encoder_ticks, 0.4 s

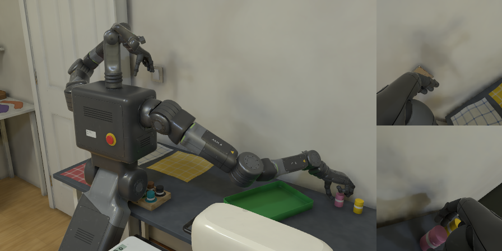R joints 19 59 -5 57 23 -44 47, 448 -760 48, 14 -20 -97, 55 -80 24, 47, tips 15 16 124, 24 78 125, 6 78 125, -10 40 66, -21 39 59. L joints 99 47 -51 113 80 -109 53, 419 201 445, 0 0 -100, -99 10 0, 96, tips 15 12 123, 21 -106 124, 4 -106 125, -13 -107 122, -28 -104 102. Torso joints 326. Base. Camera -977 -951 831, 79 51 -35, 54 -84 0
2259,2715,1988,2699,2305,1548,2579,47,15,16,124,24,78,125,6,78,125,-10,40,66,-21,39,59,3172,2588,1463,3337,2956,809,2651,96,15,12,123,21,-106,124,4,-106,125,-13,-107,122,-28,-104,102,326,0,0,2048

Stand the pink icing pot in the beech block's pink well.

2258,2714,1988,2698,2304,1550,2579,38,15,20,124,24,73,125,6,74,125,-10,40,66,-21,39,60,3172,2588,1463,3337,2956,809,2651,96,15,12,123,21,-106,124,4,-106,125,-13,-107,122,-28,-104,102,326,0,0,2048
